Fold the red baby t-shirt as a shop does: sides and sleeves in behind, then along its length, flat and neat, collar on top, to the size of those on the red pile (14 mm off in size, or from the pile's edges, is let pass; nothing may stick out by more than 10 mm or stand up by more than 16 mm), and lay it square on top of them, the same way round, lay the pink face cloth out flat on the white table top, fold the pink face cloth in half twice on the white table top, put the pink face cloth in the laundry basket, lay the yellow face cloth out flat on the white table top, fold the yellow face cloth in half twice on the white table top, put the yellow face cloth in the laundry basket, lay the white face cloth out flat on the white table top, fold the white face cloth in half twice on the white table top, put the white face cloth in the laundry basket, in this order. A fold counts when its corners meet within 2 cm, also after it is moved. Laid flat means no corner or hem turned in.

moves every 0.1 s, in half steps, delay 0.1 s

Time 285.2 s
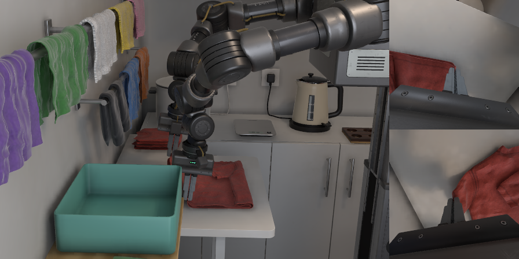C518 R485645646483599500599517500003e517544692 L498656585487599500401487499003e517550538

R548466501500500517500 L514488500498500513500
R552470502500500517500 L517488500500500514500
R554476499501500516500 L519488501501500513500
R554482499500500514500 L520490499501500513500
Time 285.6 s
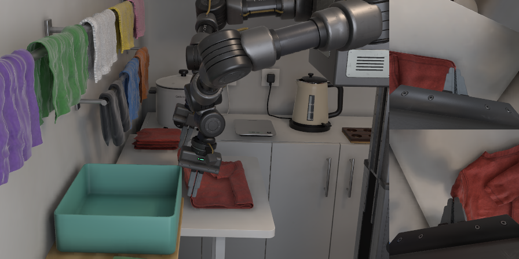C518 R494639646471596500596529500003e516539697 L501653585478598499402478499002e517549536

R557490498501500516500 L520494499499500512500
R558496501500500517500 L520496499499500512500
R558502501500500517500e501510464 L522498500499500512500
R558506501500500517500e501514452 L523500499500500514500
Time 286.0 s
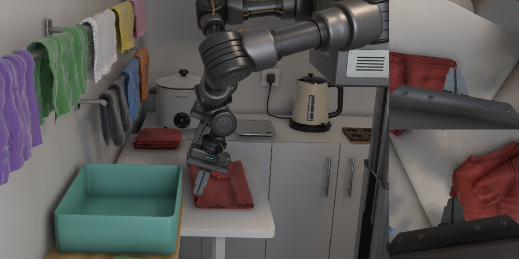C518 R505637646461592500592539500003e516539695 L505652585471596499404471499002e518549535

R556512500501500516500e505520440 L523502499500500514500
R556518497501500516500e506518421 L522504500501500513500
R552524499500500517500e515522405 L522506500501500513500
R549528500500500517500e520532402 L519510501501500513500
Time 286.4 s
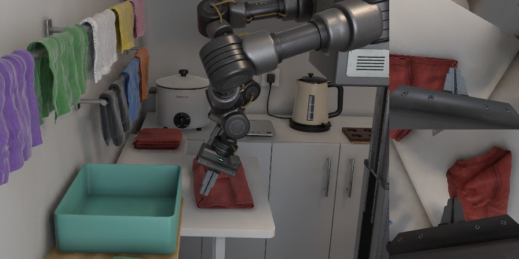C518 R516639646451587500587549500003e517542684 L509652585462593499407462499002e518552535

R546532500e525542422 L519512501499500512500
R544536499 L516514501498500513500
R540542501 L516514501500500514500
R535546502 L514516500501500513500
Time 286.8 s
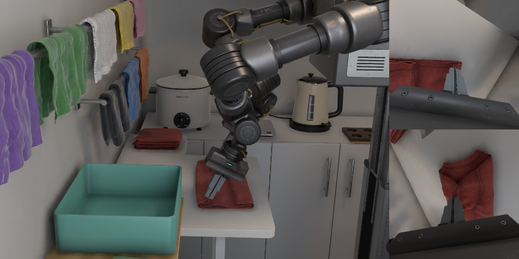C518 R525646646446584500584554500003e520549669 L513655585455589499411455499002e519556538

R528552502 L513518502501500513500e516540499
R523550499 L512518501499500512500e518544495
R516534499 L508512498
R507514500 L503504499499500504500
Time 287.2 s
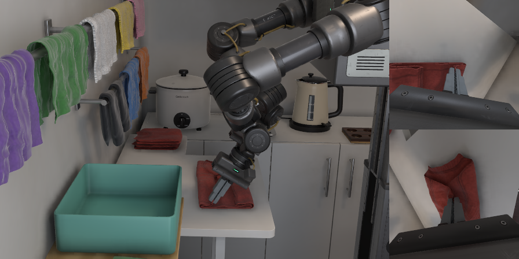C518 R530655646446584500584554500003e524559666 L515658585448585499415448499002e522563538

hold
R499500502
hold
R502500501
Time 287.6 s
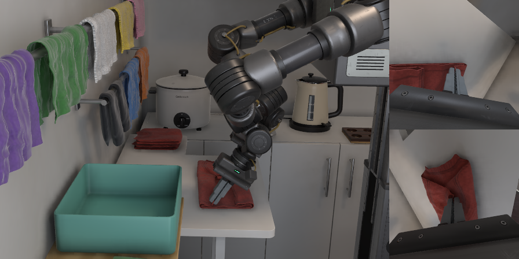C518 R531656646446584500584554500003e525561666 L515658585447585499415447500002e522565538

R506500499 L503500499
R507500500500500500505 L506500499500500500510
R506498499 L506498499500500500506
R503496499500500500510 L503496499500500500511
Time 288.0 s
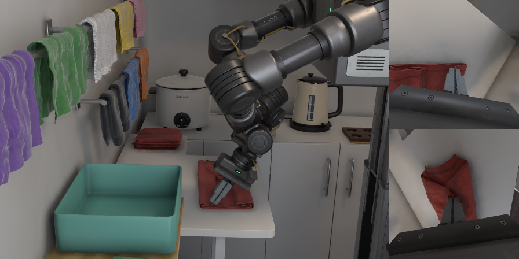C518 R532656646446584500584554500003e525561665 L516658585447585499415447500002e522565538

R502496501
R500496500500500500507 L502498501500500500508
L502496501
R504496501501500496500 L506496502501500496500
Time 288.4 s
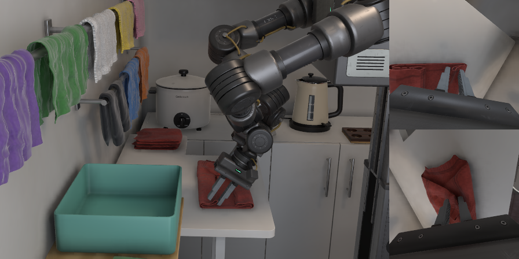C518 R532656646446584500584554500020e525561665 L516657585447585499415447500020e522565538

R514496500500500486500 L514496500500500486500
R522496500500500478500 L520496499500500478500
R523498502500500476500 L522496500500500476500
R523498502498500474500e481478548 L524496500500500476500
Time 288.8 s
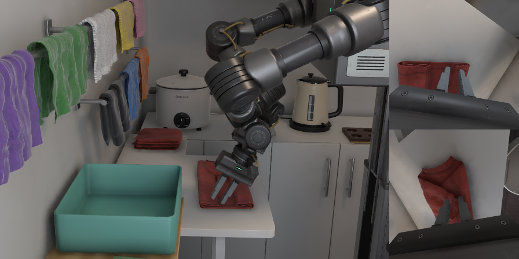C518 R535655646454589500589546500020e523558669 L519657585455589500411455499020e522564537

R524496500498500474500 L526496501500500476500
R518490495500500476503 L520490502499506477503
R505480493500500478500 L510480502496516481500
R491474489499500480505 L505472503495524482505e489460492
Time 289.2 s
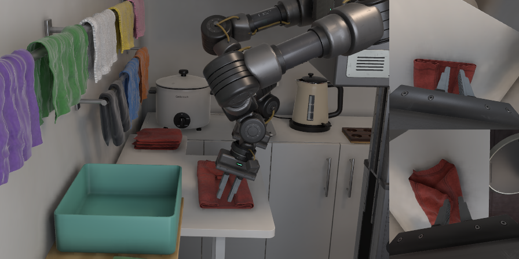C518 R539654646469595500595531500023e520555677 L523655585470595500405470502023e521561535

R487470491498498482500 L503470502495526482500e489456495
R485470490500500483500 L502470504495528482500
R487470491500500483500 L502470504494528484500
R486470488500500483505 L504468505494528484505
